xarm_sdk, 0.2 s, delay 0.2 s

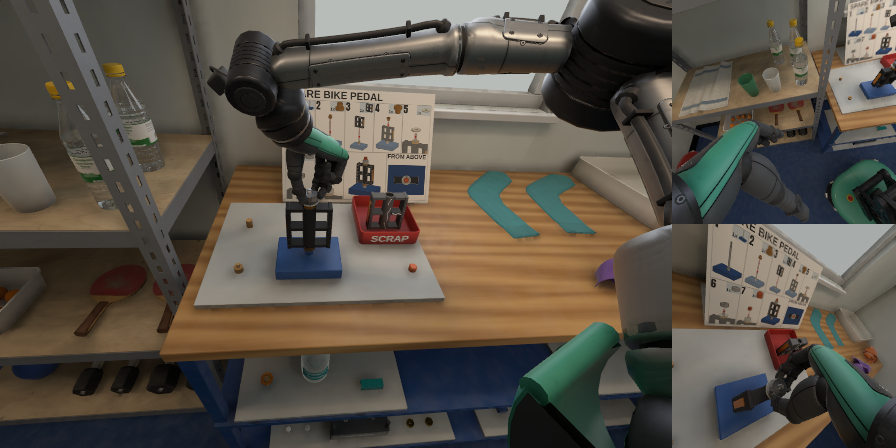R 514 -210 1028, -1 1 -100, 37 -93 -1, 19, tips 16 28 124, 24 64 125, 6 61 124, -10 42 56, -22 42 51. L 401 346 1208, -31 -28 -91, -95 13 29, 96, tips 15 12 123, 21 -106 124, 4 -106 125, -13 -107 122, -28 -104 102. Base. Head -28 32. Camera 142 -41 1290, 67 -40 -63, -47 -88 7
right.set_servo_cartesian([514.3, -209.9, 1027.5, -179.2, 0.1, 21.7])
right.set_gripper_position(169)
right.move_thumb(15.6, 28.3, 124.4)
right.move_index(24.3, 64.2, 125.1)
right.move_middle(5.8, 60.7, 124.4)
right.move_ring(-9.9, 42.2, 56.1)
right.move_little(-21.7, 41.9, 50.9)
left.set_servo_cartesian([400.8, 346.4, 1207.9, 162.3, -18.1, -92.0])
left.set_gripper_position(850)
left.move_thumb(15.0, 12.0, 123.1)
left.move_index(21.1, -105.7, 124.2)
left.move_middle(4.0, -106.2, 125.3)
left.move_ring(-12.5, -106.9, 121.5)
left.move_little(-28.1, -104.4, 102.2)
base.move(0.0, 0.0, 0.0)
head.move(-28.1, 31.6)

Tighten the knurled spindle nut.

right.set_servo_cartesian([513.4, -208.1, 1027.0, -179.9, 0.4, -27.4])
right.set_gripper_position(36)
right.move_thumb(17.7, 41.4, 121.4)
right.move_index(22.6, 55.9, 122.7)
right.move_middle(6.3, 56.9, 123.5)
right.move_ring(-9.9, 43.0, 56.1)
right.move_little(-21.1, 41.0, 51.5)
left.set_servo_cartesian([400.8, 345.8, 1208.6, 162.3, -18.1, -92.0])
base.move(0.2, 0.0, 0.0)
